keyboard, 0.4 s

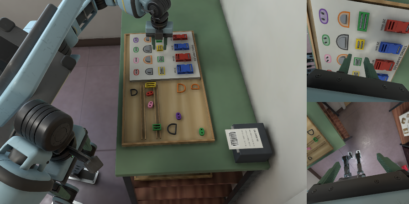R -191 596 226, 0 100 0, -27 0 -96, 110. L 11 835 884, 0 100 -1, 100 -1 -6, 37. Base. Camera 907, -2 82 57, 100 2 0

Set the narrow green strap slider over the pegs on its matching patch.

L> a4 r8 s101 e20
